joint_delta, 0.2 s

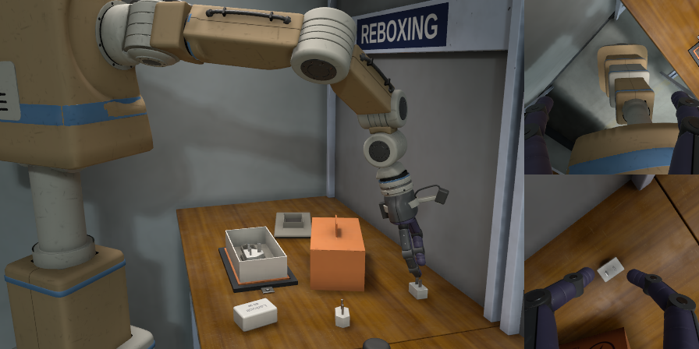R joints 71 82 -107 75 -51 -11 -98, 248 -699 64, 2 -30 -95, -100 -5 -1, 35, tips 0 -27 145, 0 25 146. L joints 134 12 -86 112 -84 44 -76, 267 100 424, 0 0 -100, 0 -100 0, 126, tips 0 75 146, 0 -74 147. Torso joints 669. Base. Camera -648 -860 459, 85 47 -24, 48 -88 -2

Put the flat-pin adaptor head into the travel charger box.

R499447531361422612617503t500499501i500503500 L500501501501500501501500
